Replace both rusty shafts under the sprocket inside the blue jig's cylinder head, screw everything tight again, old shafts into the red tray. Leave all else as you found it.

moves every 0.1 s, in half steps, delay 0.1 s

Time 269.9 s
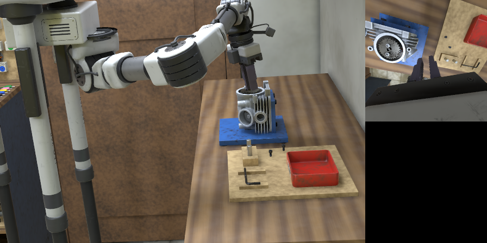C518 R539616669514599498535493406016e494575590

R520498588505546513500e556482580
R515510563504536511500
R509516535503526507500
R504518517503518505500
R501514506502510502500
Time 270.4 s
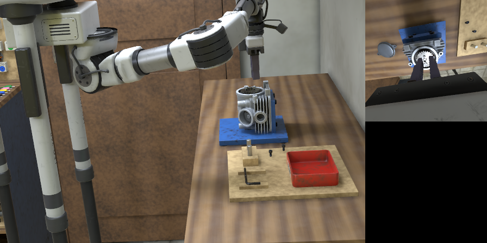C518 R544617690501600499496499400016e509572610

R500508502502504502500
R500504502
R502502500500500500500
hold
hold
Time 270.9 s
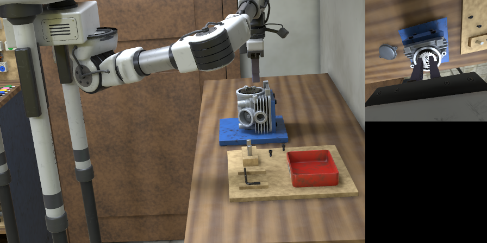C518 R544619691499600500493500400016e510573610

hold
R498508500
R498516500
R498520500
R500518500
R500514500
